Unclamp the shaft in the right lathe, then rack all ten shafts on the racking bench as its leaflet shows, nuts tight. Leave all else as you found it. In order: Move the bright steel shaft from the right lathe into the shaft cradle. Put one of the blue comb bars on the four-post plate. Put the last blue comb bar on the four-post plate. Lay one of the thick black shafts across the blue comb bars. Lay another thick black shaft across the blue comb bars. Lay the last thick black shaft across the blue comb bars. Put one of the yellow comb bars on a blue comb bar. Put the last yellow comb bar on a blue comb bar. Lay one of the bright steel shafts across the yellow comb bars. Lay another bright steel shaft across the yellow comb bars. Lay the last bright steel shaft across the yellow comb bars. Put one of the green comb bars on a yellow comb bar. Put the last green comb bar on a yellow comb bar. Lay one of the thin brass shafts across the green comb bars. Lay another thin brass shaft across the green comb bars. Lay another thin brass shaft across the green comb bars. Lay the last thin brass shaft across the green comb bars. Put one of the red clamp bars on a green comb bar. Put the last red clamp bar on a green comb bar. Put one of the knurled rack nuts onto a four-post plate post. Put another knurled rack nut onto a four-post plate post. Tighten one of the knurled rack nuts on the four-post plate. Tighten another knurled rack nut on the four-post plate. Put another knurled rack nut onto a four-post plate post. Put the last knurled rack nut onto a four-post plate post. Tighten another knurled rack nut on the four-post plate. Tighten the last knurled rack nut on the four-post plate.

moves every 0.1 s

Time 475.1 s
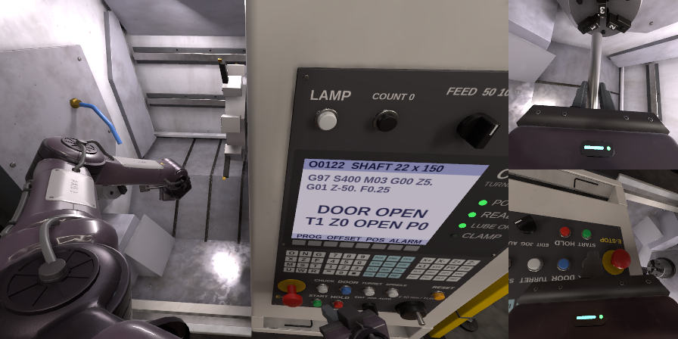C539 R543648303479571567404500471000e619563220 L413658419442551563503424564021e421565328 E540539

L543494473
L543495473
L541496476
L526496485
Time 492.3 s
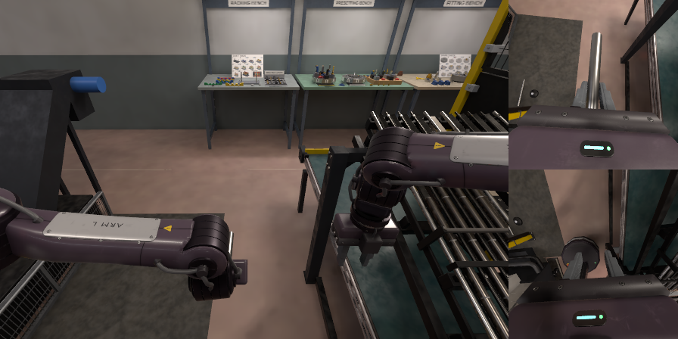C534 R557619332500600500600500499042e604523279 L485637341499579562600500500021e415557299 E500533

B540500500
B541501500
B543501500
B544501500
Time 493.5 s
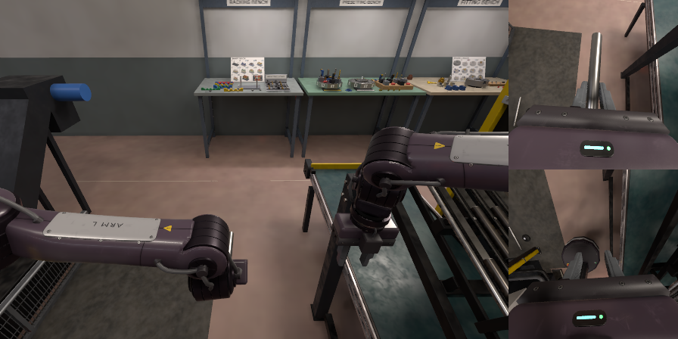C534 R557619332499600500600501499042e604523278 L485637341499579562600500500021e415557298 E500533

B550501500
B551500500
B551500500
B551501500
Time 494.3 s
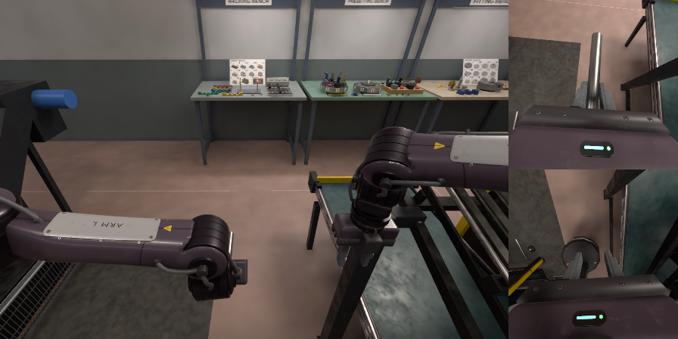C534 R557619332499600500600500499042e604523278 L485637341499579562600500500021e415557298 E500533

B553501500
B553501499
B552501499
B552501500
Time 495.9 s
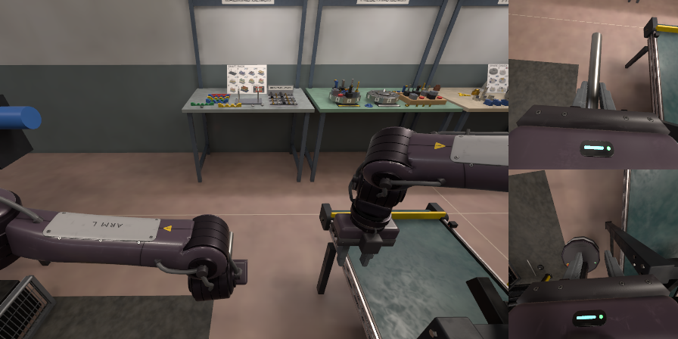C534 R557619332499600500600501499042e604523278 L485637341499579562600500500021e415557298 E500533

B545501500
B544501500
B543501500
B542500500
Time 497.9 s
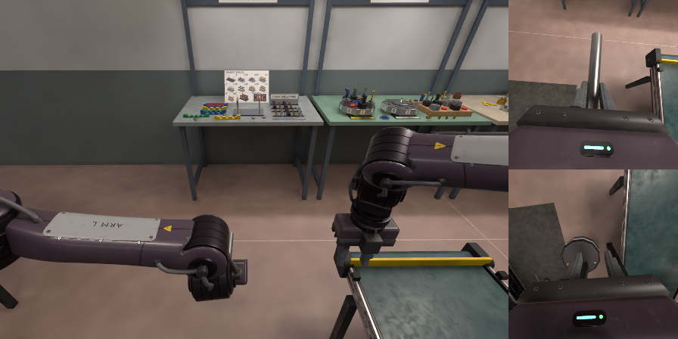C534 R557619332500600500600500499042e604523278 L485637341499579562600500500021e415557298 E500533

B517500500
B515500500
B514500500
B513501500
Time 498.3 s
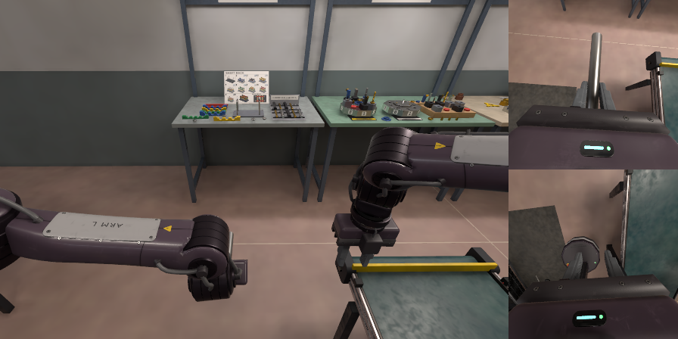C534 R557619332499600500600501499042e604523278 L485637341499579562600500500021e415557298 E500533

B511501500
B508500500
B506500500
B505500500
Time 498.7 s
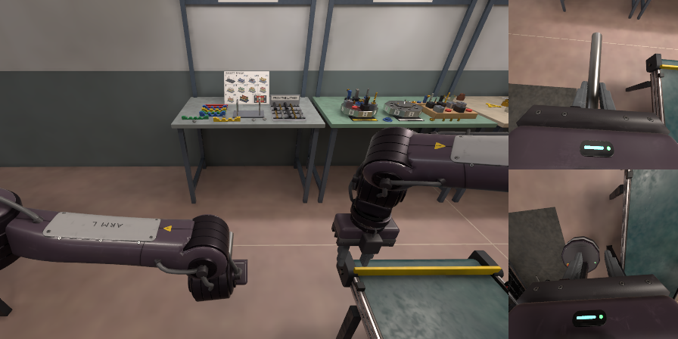C534 R557619331500600500600500499042e605523278 L485637341499579562600500500021e415557298 E500533

B504500500
hold
hold
B502500500
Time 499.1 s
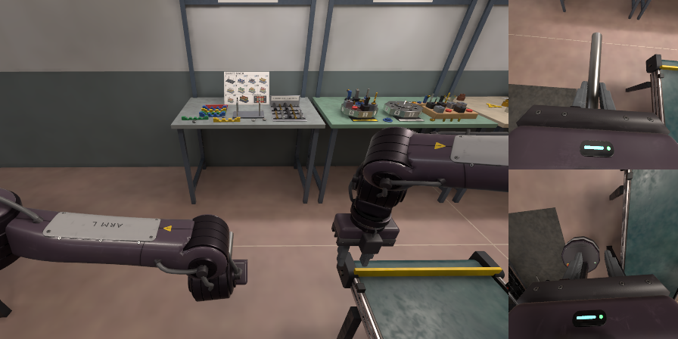C534 R557619332499600500600501499042e604523278 L485637341499579562600500500021e415557298 E500533

B506499499
B508499499
B510499500
B513499500
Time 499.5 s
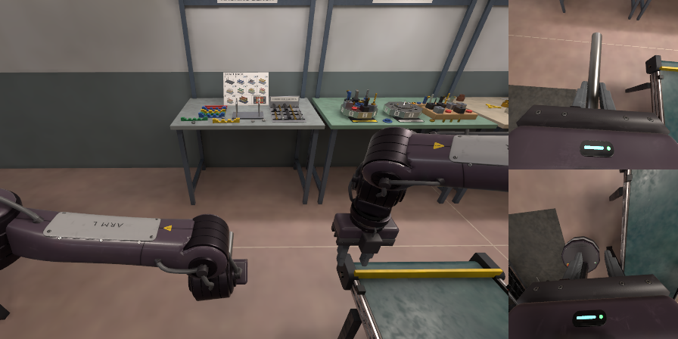C534 R557619332499600500600501499042e604524279 L485637342499579562600500500021e415557299 E500533

B516499500
B518499500
B520498500
B522498500
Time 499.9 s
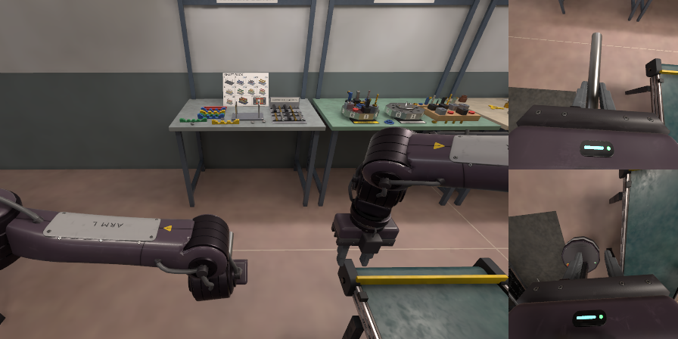C534 R557619332500600500600500499042e604523279 L485637342499579562600500500021e415557299 E500533

B524498500
B526498500
B528498500
B530498499
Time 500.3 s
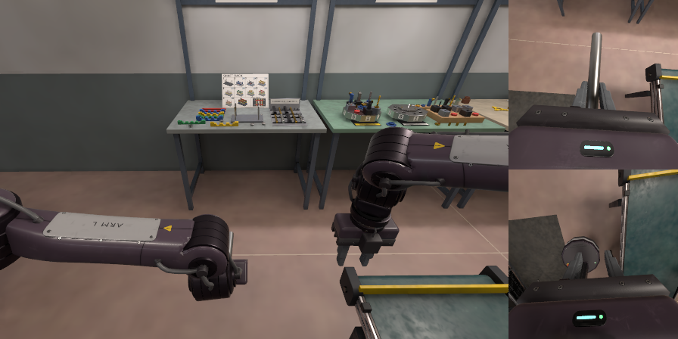C534 R557619332499600500600501499042e604523279 L485637342499579562600500500021e415557299 E500533

B532497499
B535497500
B537497500
B538497499
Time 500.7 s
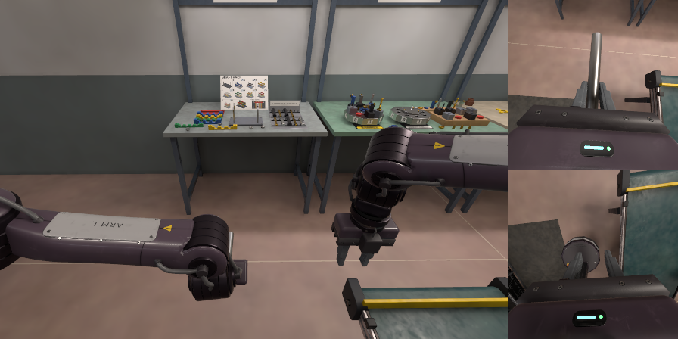C534 R557619332499600500600501499042e604524279 L485637342499579562600500500021e415557299 E500533

B539497499
B541496500
B542496500
B544496500
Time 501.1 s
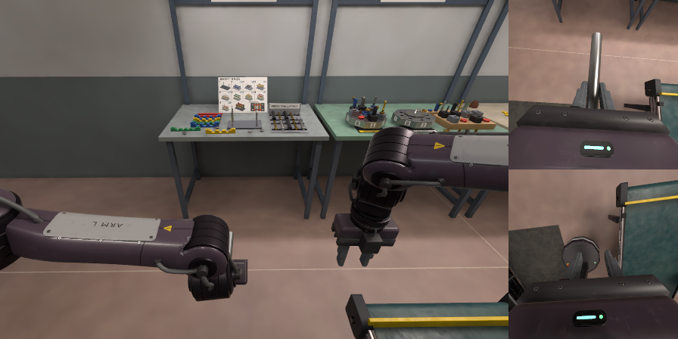C534 R557619332500600500600500499042e604523279 L485637341499579562600500500021e415557299 E500533

B545497499
B546496499
B547496500
B548496500
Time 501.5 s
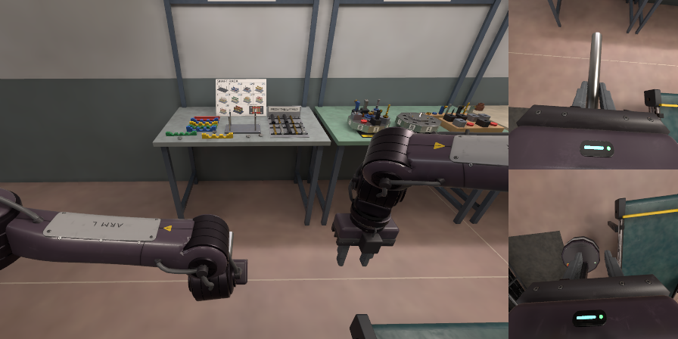C534 R557619332500600500600500499042e604523278 L485637341499579562600500500021e415557298 E500533

B549496499
B550496499
B551496500
B551496500
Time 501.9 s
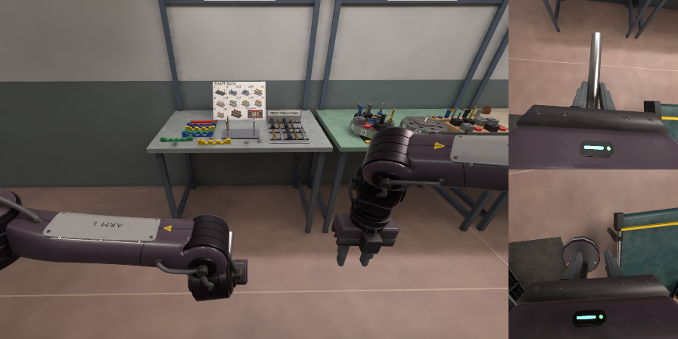C534 R557619332499600500600501499042e604523278 L485637341499579562600500500021e415557298 E500533

B551496500
B552496499
B552495499
B552495499
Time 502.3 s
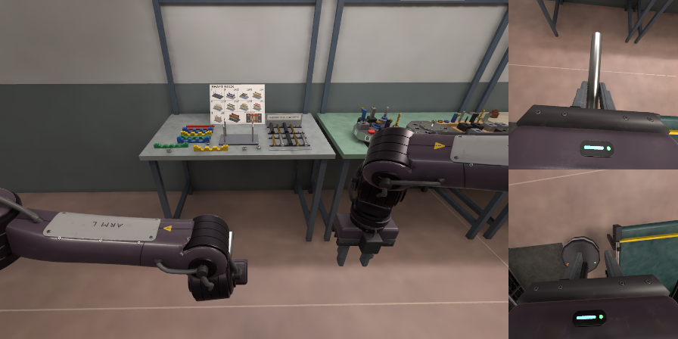C534 R557619332500600500600500499042e604523278 L485637341499579562600500500021e415557298 E500533

B552496500
B552496500
B551496500
B551496499
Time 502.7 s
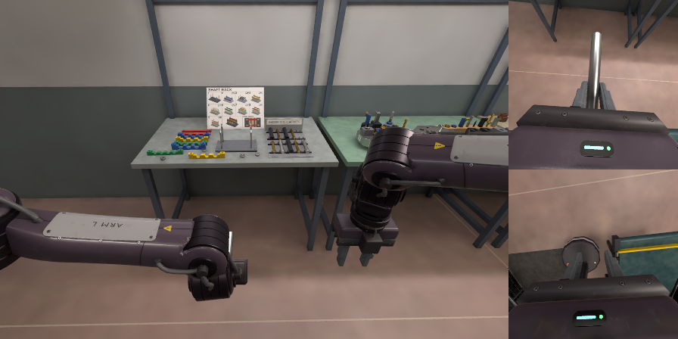C534 R557619332499600500600501499042e604523278 L485637341499579562600500500021e415557298 E500533

B551496499
B550496499
B549496500
B548496500
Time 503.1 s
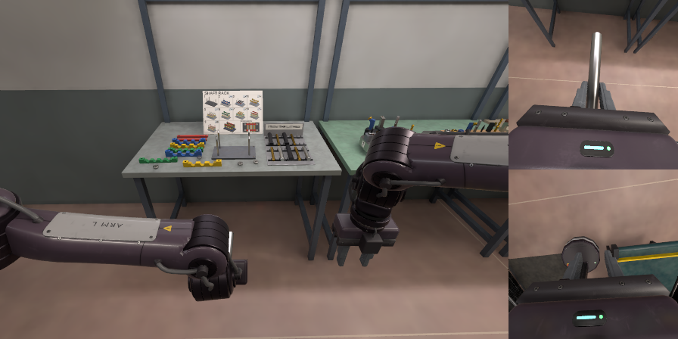C534 R557619332499600500600501499042e604523278 L485637341499579562600500500021e415557298 E500533

B547496500
B546496499
B544496499
B543496500
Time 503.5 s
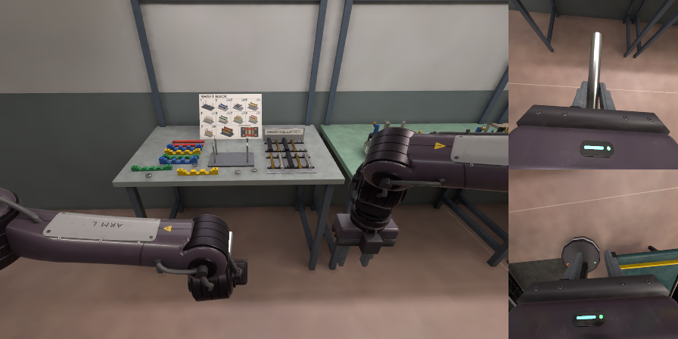C534 R557619332500600500600500499042e604523278 L485637341499579562600500500021e415557298 E500533

B543497500
B541497499
B539497499
B537497500
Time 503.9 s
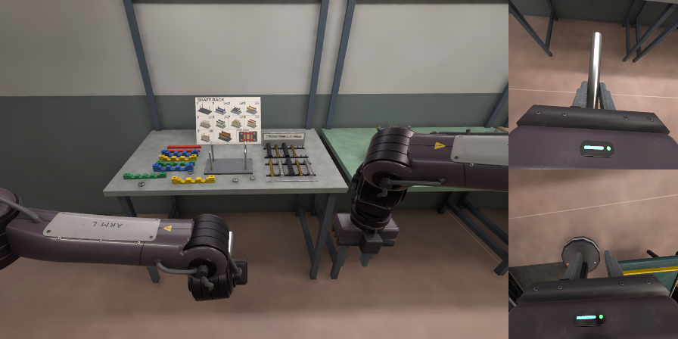C534 R557619332499600500600501499042e604523278 L485637341499579562600500500021e415557298 E500533

B536497500
B534497500
B532497500
B530497500
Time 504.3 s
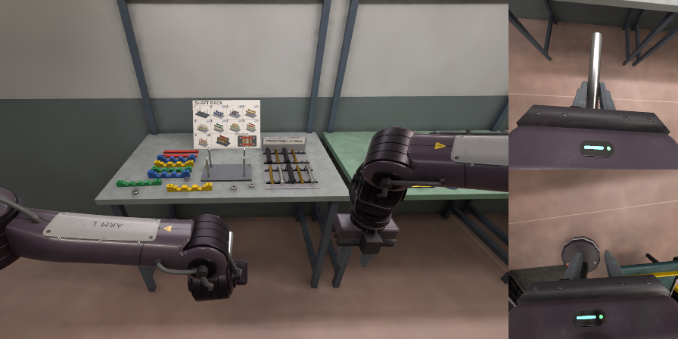C534 R557619332499600500600501499042e604523278 L485637341499579562600500500021e415557298 E500533

B528498499
B526498499
B524498500
B522498500
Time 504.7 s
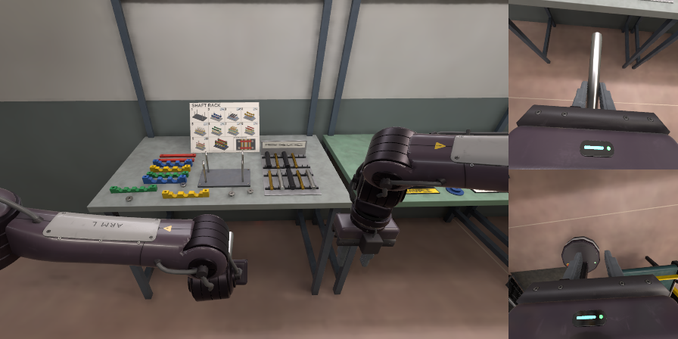C534 R557619332499600500600501499042e604523278 L485637341499579562600500500021e415557298 E500533

B520498500
B517499500
B514499500
B512499500
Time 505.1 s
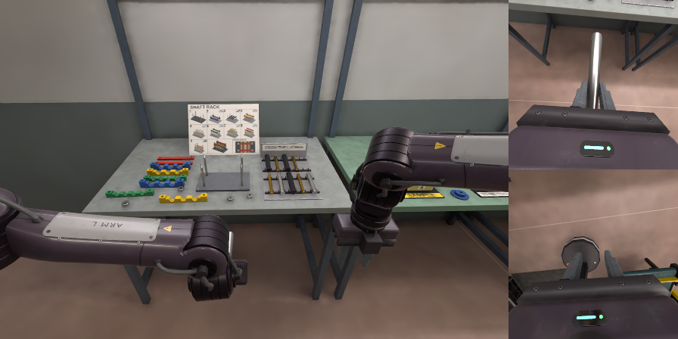C534 R557619331499600500600501499042e604523278 L485637341499579562600500500021e415557298 E500533

B510499500
B508499500
B505500500
B503500500
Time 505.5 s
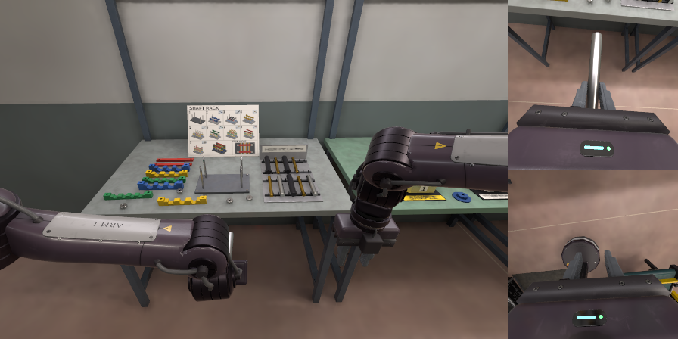C534 R557619332499600500600501499042e604523278 L485637341499579562600500500021e415557298 E500533

hold
hold
hold
hold
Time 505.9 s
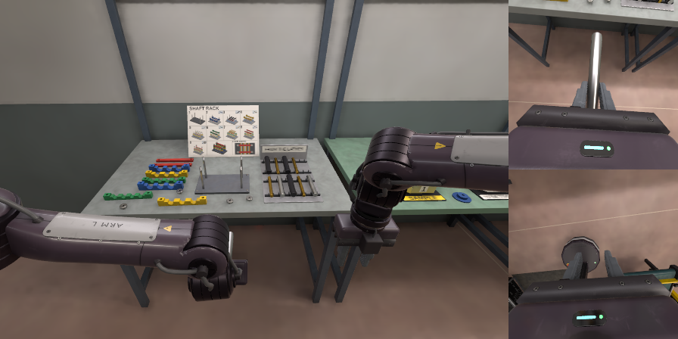C534 R557619332499600500600501499042e604523278 L485637341499579562600500500021e415557298 E500533

hold
B501500500
B503499500
B506499500
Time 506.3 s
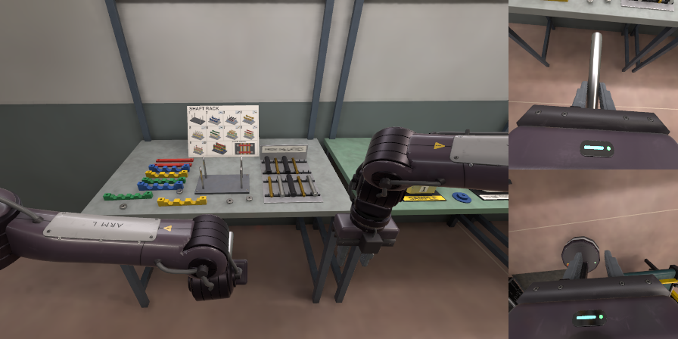C534 R557619332500600500600500499042e604523279 L485637341499579562600500500021e415557299 E500533

B510498500
B513497500
B517496500
B520496500
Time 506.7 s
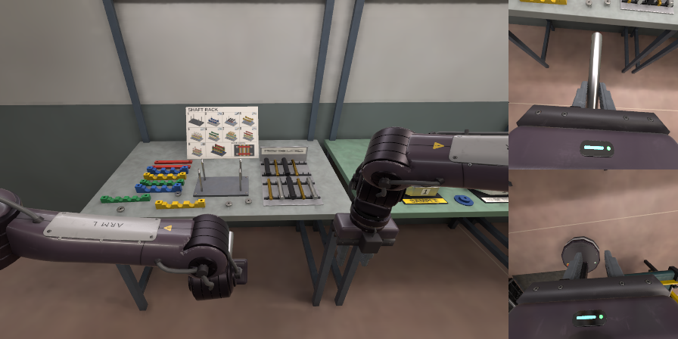C533 R557619332500600500600500499042e604524279 L485637342499579562600500500021e415557299 E500533

B523496500
B525495501
B528494501
B531493500
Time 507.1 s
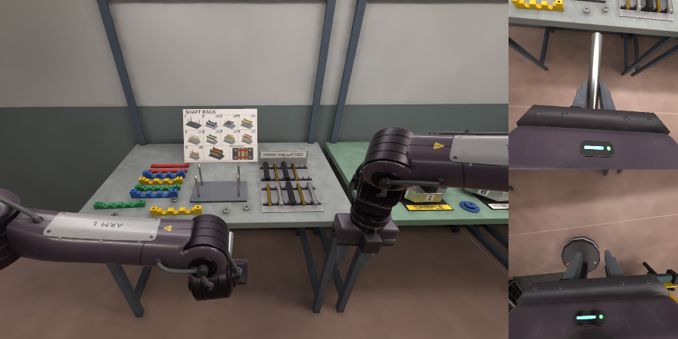C534 R557619332500600500600500499042e604523279 L485637342499579562600500500021e415557299 E500533

B534493500
B536493501
B538492501
B540491500
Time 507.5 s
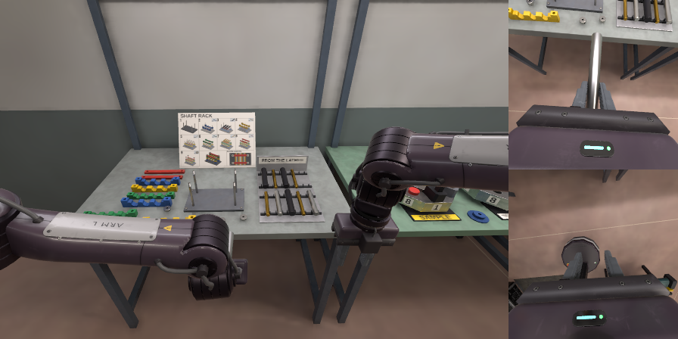C534 R557619332499600500600501499042e604523278 L485637342499579562600500500021e415557298 E500533

B543491500
B544491501
B546491501
B547490500
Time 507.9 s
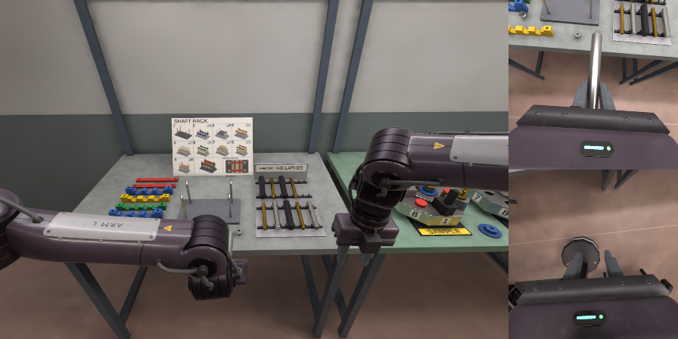C534 R557619332499600500600501499042e604523279 L485637342499579562600500500021e415557298 E500533

B549490500
L500498498 B549490501
B550490501
B551489501
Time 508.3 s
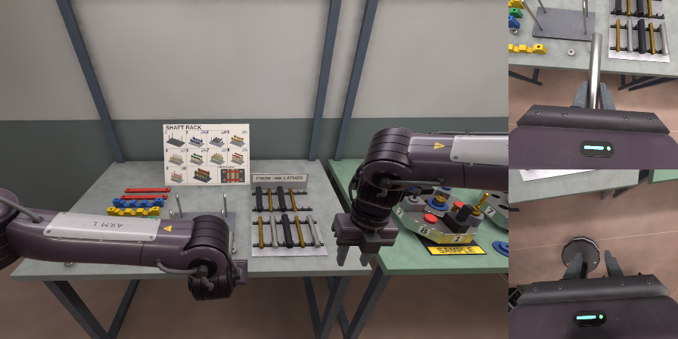C534 R557619332499600500600501499042e604523278 L485637341499579562600500500021e415557298 E500533

B551489500
B551489500
B550490501
B550490501
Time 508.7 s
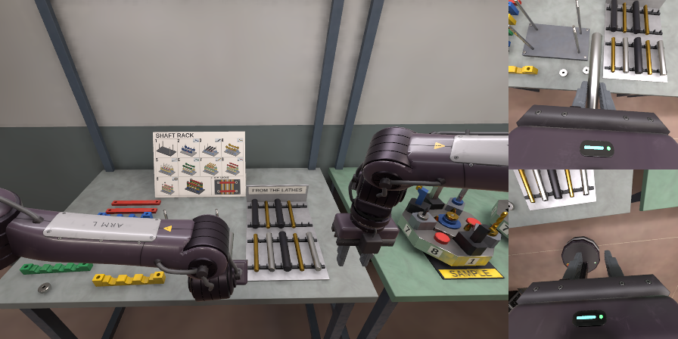C534 R557619332499600500600501499042e604523278 L485637341499579562600500500021e415557298 E500533

B550490500
B550490500
B548490501
B547490501
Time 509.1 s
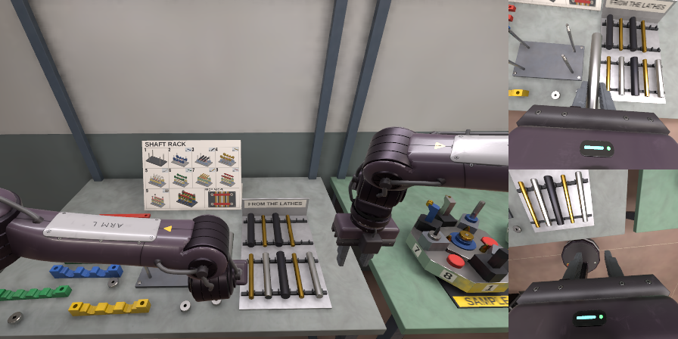C534 R557619332499600500600501499042e604523278 L485637341499579562600500500021e415557298 E500533

B546490501
B544491500
B542491500
B540492501
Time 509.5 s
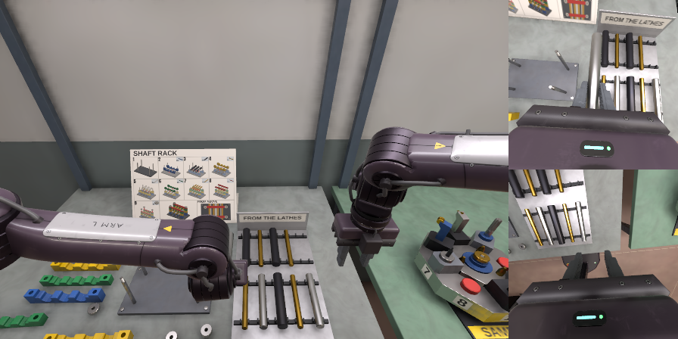C534 R557619332499600500600501499042e604523278 L485637341499579562600500500021e415557298 E500533

B538492501
B536492500
B533493500
B531494501
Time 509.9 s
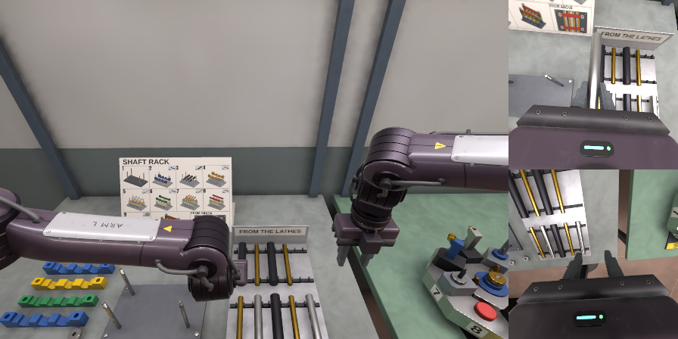C534 R557619331499600500600501499042e604523278 L485637341499579562600500500021e415557298 E500533

B528494501
B525495500
B522496500
B519496500
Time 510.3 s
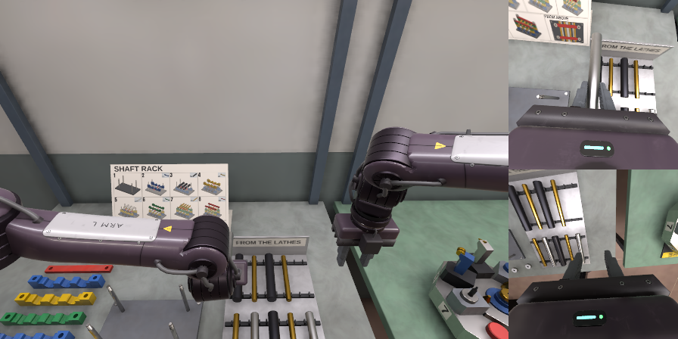C534 R557619331499600500600501499042e604523278 L485637341499579562600500500021e415557298 E500533

B516496500
B512497500
B509498500
B506499500
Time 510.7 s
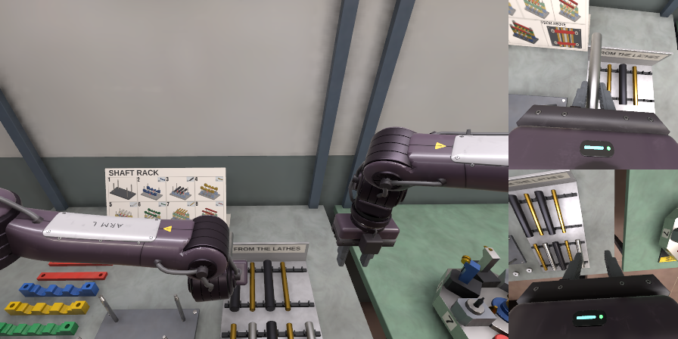C534 R557619331499600500600501499042e604523278 L485637341499579562600500500021e415557298 E500533

hold
hold
hold
hold
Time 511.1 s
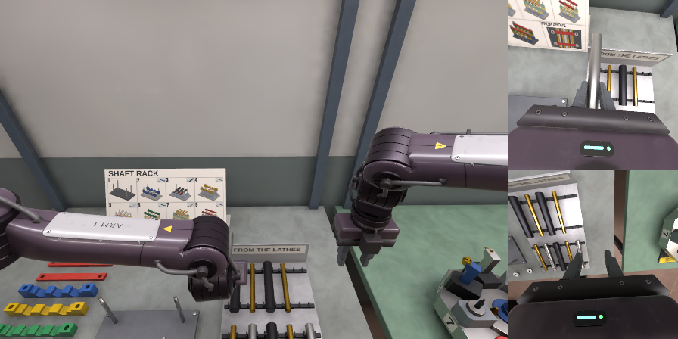C534 R557619332499600500600500499042e605523278 L485637341499579562600500500021e415557298 E500533

hold
hold
E500505
E500526
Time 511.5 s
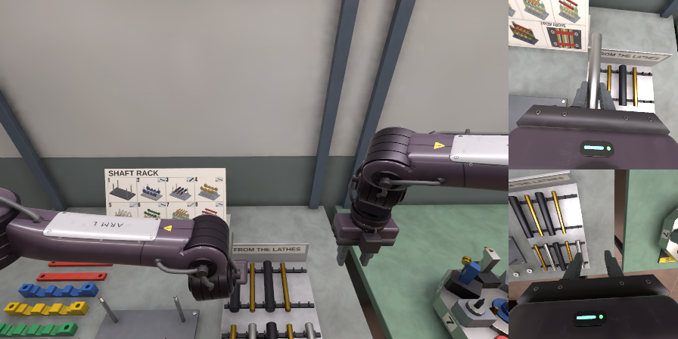C534 R557619332499600500600501499042e604523278 L485637341499579562600500500021e415557298 E500533

E500557
E500588
E500606
E500604
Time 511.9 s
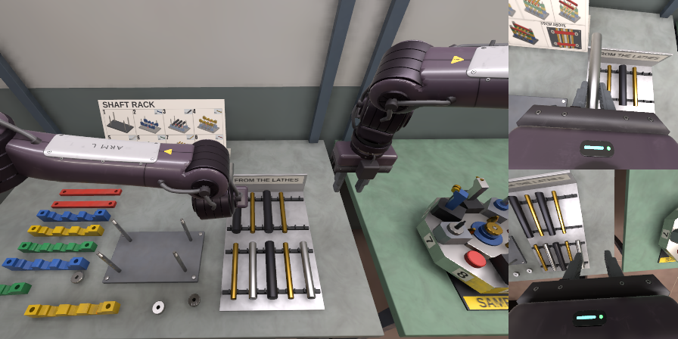C552 R557612335499600500600501499042e604517281 L485630344499579562600500500021e415550301 E500551

E500583
hold
hold
hold
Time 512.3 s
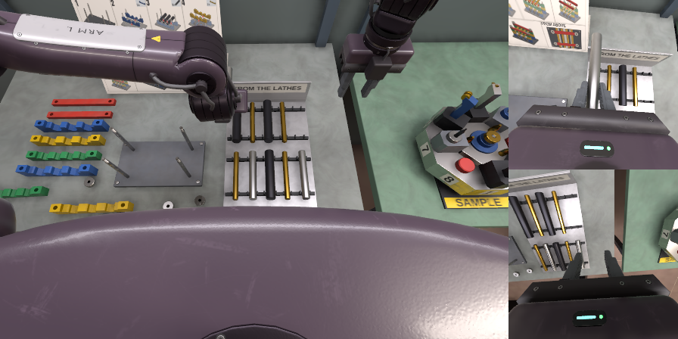C568 R557607339499600500600501499042e604511286 L485625349499579562600500500021e415545306 E500567

hold
hold
hold
hold
L520509499
